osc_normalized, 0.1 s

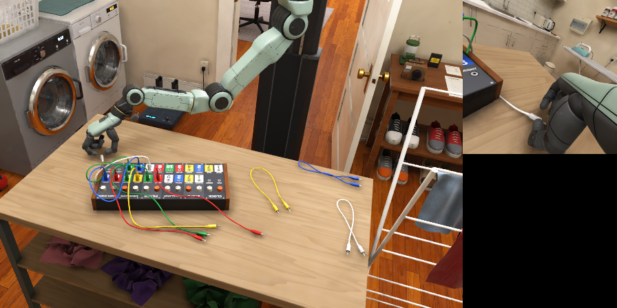R 606 -566 15, 25 3 -97, 61 -78 13, 12, tips 23 34 128, 23 79 131, 8 52 90, -13 49 80. Base. Camera 1662 220 993, -77 -20 -60, -30 95 6

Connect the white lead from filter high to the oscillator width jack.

[0.009, 0.006, -0.027, 0.000, 0.000, 0.000, 0.78, 0.000, 0.000, 0.000, 0.000, 0.000, 0.000, 0.000, 0.000, 0.000, 0.000, 0.000, 0.000, 0.000, 0.000, 0.000]
